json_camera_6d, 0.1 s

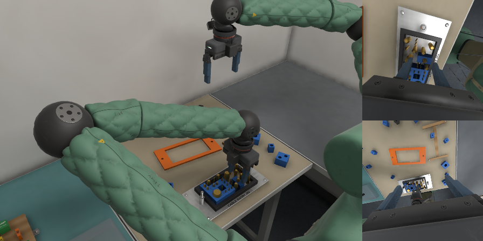R 131 -153 1031, 1 79 61, 80 -37 47, 110. L 186 177 1046, 1 79 61, 60 48 -64, 50. Camera 1653, -1 -79 -61
{"right": {"position": [0.131, -0.153, 1.031], "rotation": [-0.597, -0.482, 0.641, 0.802, -0.373, 0.466], "gripper": 0.110}, "left": {"position": [0.186, 0.177, 1.046], "rotation": [0.802, -0.370, 0.469, 0.598, 0.483, -0.640], "gripper": 0.050}}

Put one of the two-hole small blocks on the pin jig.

{"right": {"position": [0.131, -0.153, 1.031], "rotation": [-0.597, -0.483, 0.640, 0.802, -0.374, 0.466], "gripper": 0.110}, "left": {"position": [0.150, 0.162, 1.049], "rotation": [0.780, -0.388, 0.491, 0.626, 0.475, -0.619], "gripper": 0.050}}
